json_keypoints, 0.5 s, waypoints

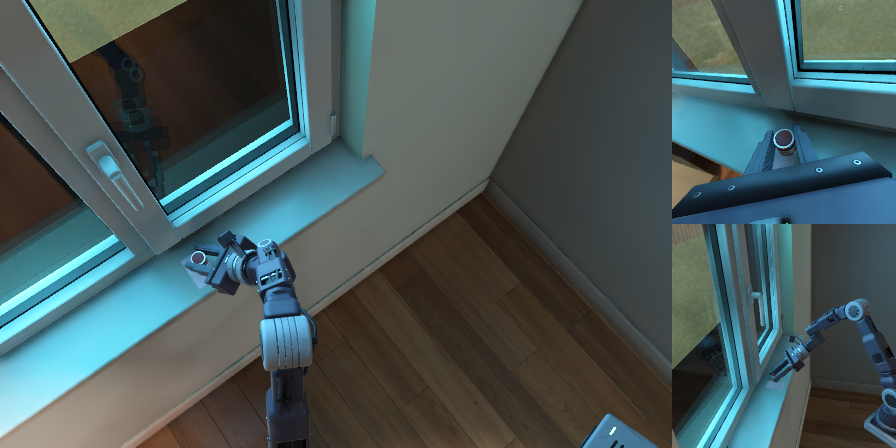R 568 204 46, 34 73 -59, 91 -42 0, 30. Camera 151 -76 1198, 39 -1 -92, -2 -100 0
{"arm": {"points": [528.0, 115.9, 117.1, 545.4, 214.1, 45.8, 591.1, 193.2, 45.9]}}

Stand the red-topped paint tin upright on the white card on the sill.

{"arm": {"points": [525.3, 123.7, 106.7, 554.1, 216.2, 35.2, 572.8, 208.2, 35.2]}}
